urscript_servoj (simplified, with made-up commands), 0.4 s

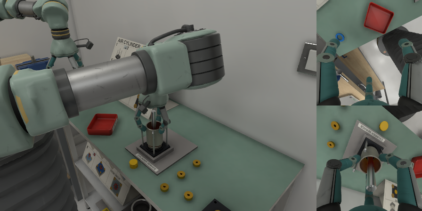R joints 96 24 -109 95 -111 87 137, 511 -101 117, 0 0 -100, 5 100 0, 52, tips 0 -32 146, 31 17 147, -31 17 147. L joints 105 55 -100 122 -115 106 -57, 411 254 223, 0 0 -100, 0 -100 0, 142, tips 0 82 147, 71 -41 147, -71 -41 147. Torso joints 386. Base. Camera 81 -571 566, 60 63 -50, 71 -70 -3
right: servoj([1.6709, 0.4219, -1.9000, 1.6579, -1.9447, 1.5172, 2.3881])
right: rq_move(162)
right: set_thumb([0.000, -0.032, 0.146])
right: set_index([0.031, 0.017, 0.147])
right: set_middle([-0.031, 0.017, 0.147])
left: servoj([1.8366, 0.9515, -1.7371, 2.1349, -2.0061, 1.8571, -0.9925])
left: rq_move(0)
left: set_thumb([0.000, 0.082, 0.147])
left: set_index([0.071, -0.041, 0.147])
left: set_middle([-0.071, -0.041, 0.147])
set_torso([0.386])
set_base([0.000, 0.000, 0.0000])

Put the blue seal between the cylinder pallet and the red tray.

right: servoj([1.7775, 0.4304, -1.8678, 1.6718, -1.8793, 1.6087, 2.3355])
right: rq_move(188)
right: set_thumb([0.000, -0.024, 0.144])
right: set_index([0.017, 0.010, 0.143])
right: set_middle([-0.016, 0.010, 0.142])
set_base([0.000, 0.000, 0.0001])
